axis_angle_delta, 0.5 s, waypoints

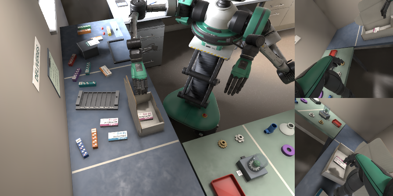R 598 -197 141, 0 0 -100, 72 70 0, 86, tips 15 -4 124, 21 97 125, 4 97 125, -13 98 122, -28 98 106. L 422 206 212, 0 0 -100, -100 0 0, 96, tips 15 12 123, 21 -106 124, 4 -106 125, -12 -107 122, -28 -104 102. Base. Camera 1208 183 922, -55 -31 -78, -50 86 1

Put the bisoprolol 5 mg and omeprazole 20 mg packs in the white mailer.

right position: -8.0 -14.3 -0.1; rotation: 0.00 0.01 -1.00 14.9; thumb: 0.0 0.0 0.0; index: 0.0 0.0 0.0; middle: 0.0 0.0 0.0; ring: 0.0 0.0 0.0; little: 0.0 0.1 0.0
left position: 0.0 0.0 0.0; rotation: 0.70 -0.70 0.15 0.1
base: 0.0 0.0 0.0
